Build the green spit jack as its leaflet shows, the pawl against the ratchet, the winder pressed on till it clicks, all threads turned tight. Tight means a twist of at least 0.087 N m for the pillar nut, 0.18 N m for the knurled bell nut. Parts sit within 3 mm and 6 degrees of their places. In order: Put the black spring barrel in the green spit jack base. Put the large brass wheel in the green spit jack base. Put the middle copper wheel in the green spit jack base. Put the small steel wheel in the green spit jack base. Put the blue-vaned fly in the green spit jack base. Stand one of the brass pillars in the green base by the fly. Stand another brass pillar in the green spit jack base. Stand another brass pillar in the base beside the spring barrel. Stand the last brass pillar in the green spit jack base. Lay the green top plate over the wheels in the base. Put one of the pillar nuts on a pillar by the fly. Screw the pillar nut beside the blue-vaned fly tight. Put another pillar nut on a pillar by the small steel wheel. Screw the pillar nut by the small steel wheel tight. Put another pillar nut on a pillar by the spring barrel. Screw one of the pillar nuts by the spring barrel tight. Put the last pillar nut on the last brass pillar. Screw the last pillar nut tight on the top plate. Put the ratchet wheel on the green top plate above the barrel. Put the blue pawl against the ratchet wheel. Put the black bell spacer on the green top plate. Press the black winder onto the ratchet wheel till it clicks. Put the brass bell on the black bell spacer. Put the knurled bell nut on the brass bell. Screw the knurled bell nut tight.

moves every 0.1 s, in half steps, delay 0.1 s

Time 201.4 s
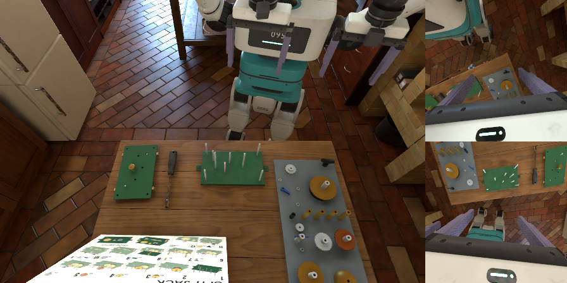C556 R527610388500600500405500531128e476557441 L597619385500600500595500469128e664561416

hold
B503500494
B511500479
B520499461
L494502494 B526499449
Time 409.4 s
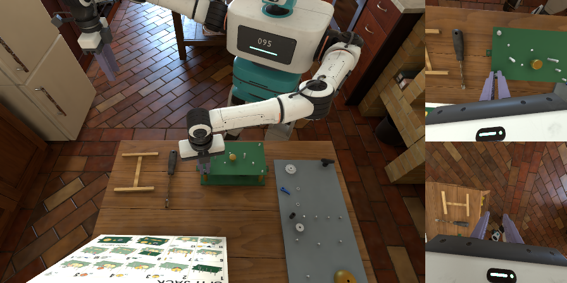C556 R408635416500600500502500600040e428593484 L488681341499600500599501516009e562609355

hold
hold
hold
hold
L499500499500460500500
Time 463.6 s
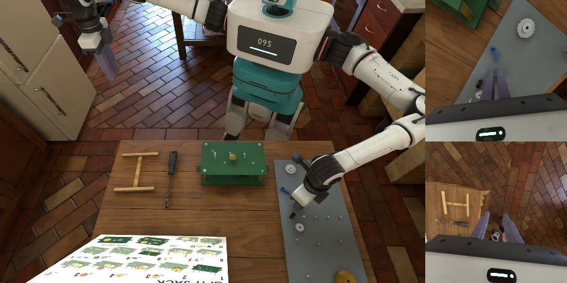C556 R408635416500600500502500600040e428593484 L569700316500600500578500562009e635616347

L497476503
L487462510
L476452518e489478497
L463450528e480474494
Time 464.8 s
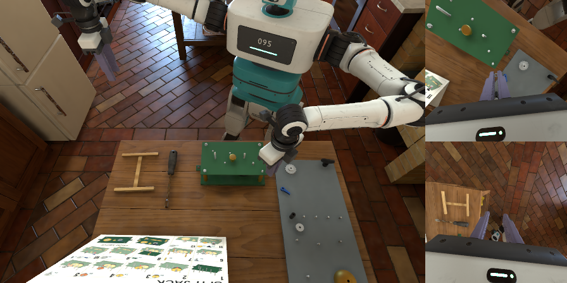C556 R408635416500600500502500600040e428593484 L541672337500600500578500562009e615602343

L486530511
L497530503
L500516500
L500506500
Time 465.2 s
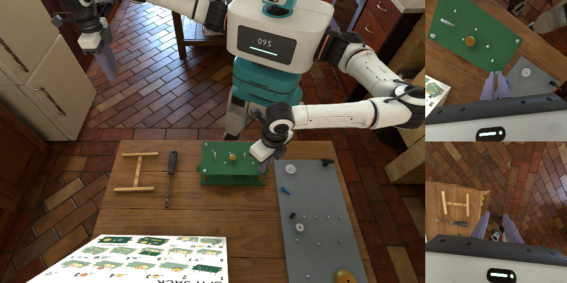C556 R408635416500600500502500600040e428593484 L538676339500600500578500562009e613605342

hold
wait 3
L500502500
L500508500
L500510500e501494501
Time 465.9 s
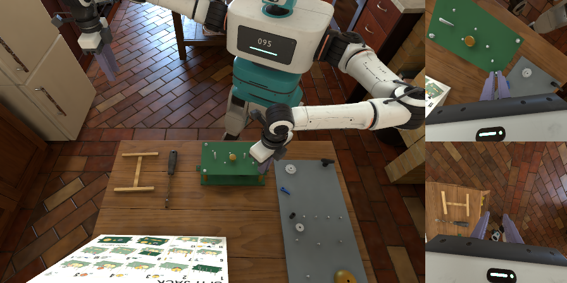C556 R408635416500600500502500600040e428593484 L538677340500600500578500562009e613605342

L500510500e501494501
L500508500e500500500
L500508500e499506499
hold
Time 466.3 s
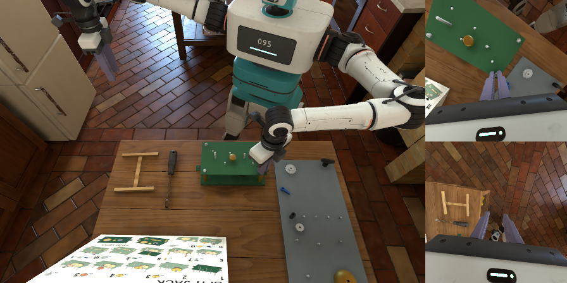C556 R408635416500600500502500600040e428593484 L538679340500600500578500562009e613605342

L500502500
hold
hold
L500502500500538500500
L500502500500578500500
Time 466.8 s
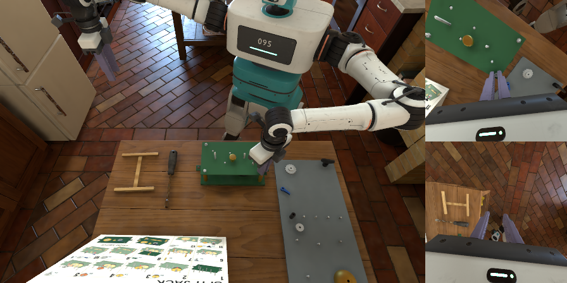C556 R408635416500600500502500600040e428593484 L538679340500600500585500553009e613605342

L500502500500590500500
L500502500500592500500
L500502500500592500500e500502500
L500502500500592500500
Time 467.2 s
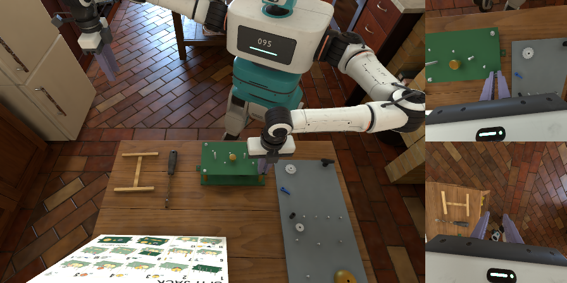C556 R408635416500600500502500600040e428593484 L538679340500600500599500486009e613607342

L500502500500592500500
L500502500500592500500
L500502500500592500500
L500502500500584500510e500500500
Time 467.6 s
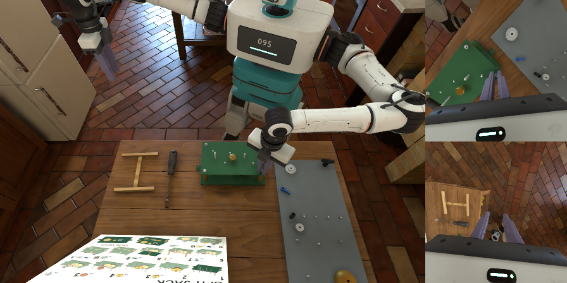C556 R408635416500600500502500600040e428593484 L538680340500600500566500425009e613608342

L500502500500552500509
L500502500500518500500
hold
hold
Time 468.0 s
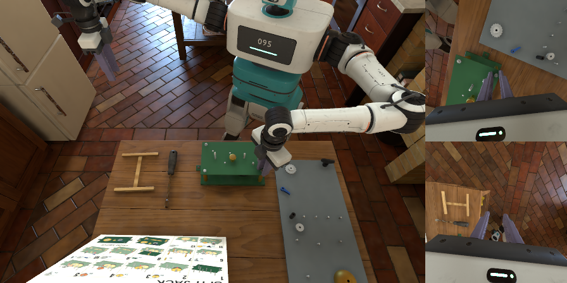C556 R408635416500600500502500600040e428593484 L538680340500600500547500412018e613608342

hold
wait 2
L499498499500456500500
L499498499500412500500
L500498500500396500500
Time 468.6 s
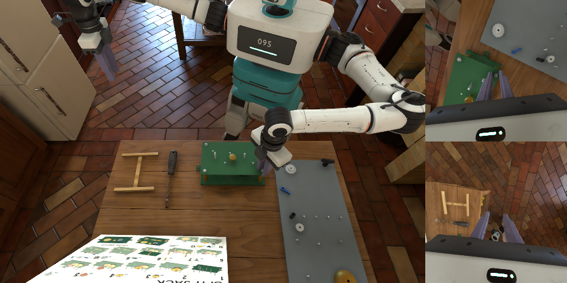C556 R408635416500600500502500600040e428593484 L538680339500600500566500425018e613608342

L500500500500394500500e501490501
L500500500500394500500
L500500500500396500500
L500500500499396501500
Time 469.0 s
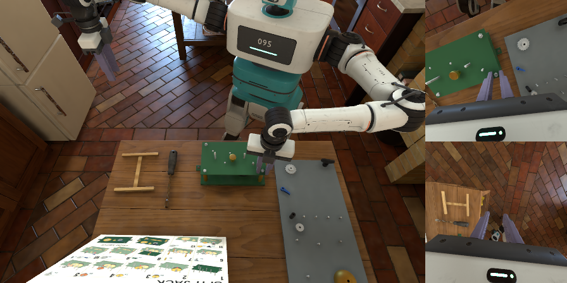C556 R408635416500600500502500600040e428593484 L538679339500600500600500496018e613606342

L500500500499394501500
L500500500500394500500e501490501
L500500500501396501500
L500500500500396500500
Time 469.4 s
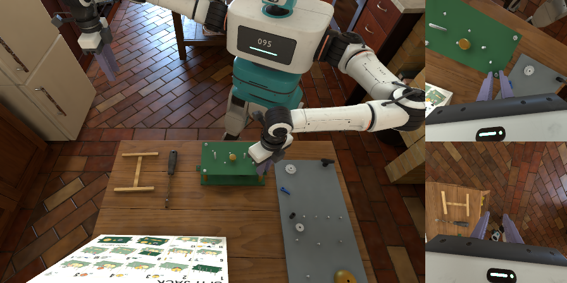C556 R408635416500600500502500600040e428593484 L538679339500600500572500569018e613605342

L500500500500394500500e499490501
L500500500500394500500
L499500501500396500500
L500500500500396500500
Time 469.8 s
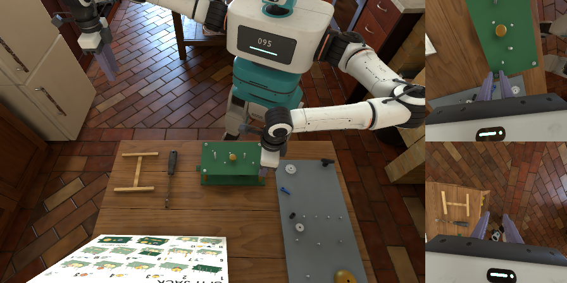C556 R408635416500600500502500600040e428593484 L538680340500600500500500600018e612603342

L500500500500396500500e500488503
L500500500500394500500
L500500500499394501500
L500500500500396500500
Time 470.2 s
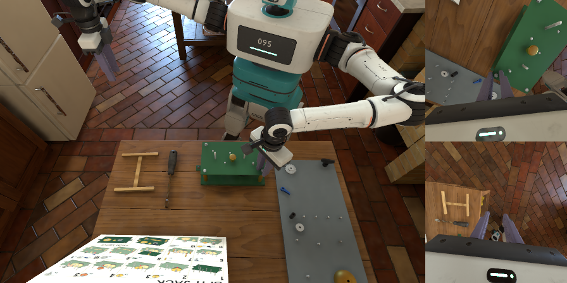C556 R408635416500600500502500600040e428593484 L538679340500600500428500569018e612601343

L500500500500396500500e497486503
L500500500500394500500
L500500500500394500500
L500500500500396500500
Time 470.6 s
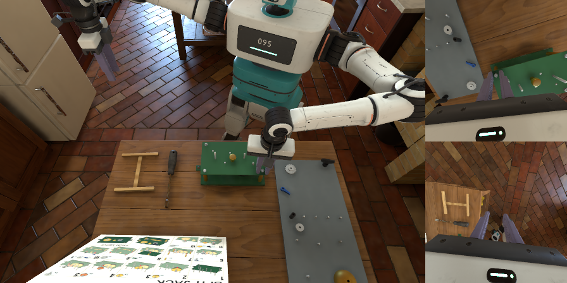C556 R408635416500600500502500600040e428593484 L538680340500600500400500496018e612599343

L500500500500396500500
L500500500500396500500e496484504
L500500500500402500482
L500500500500440500500
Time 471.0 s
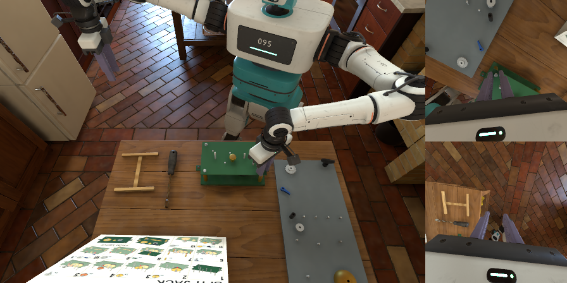C556 R408635416500600500502500600040e428593484 L538680339500600500433500426018e611596344

L500500500500480500500
hold
L500500500500508500500
L500500500500544500500
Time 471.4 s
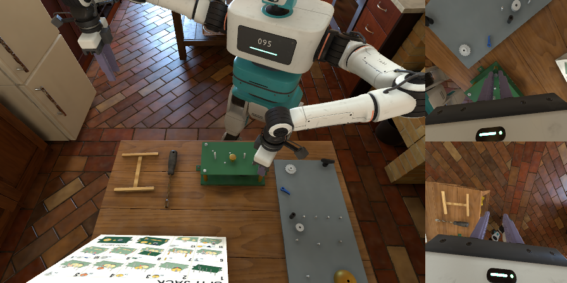C556 R408635416500600500502500600040e428593484 L538680340500600500447500415009e611596344

L500500500500584500500
L500500500500602500500
L500500500500606500500e501508499
L500500500500606500500
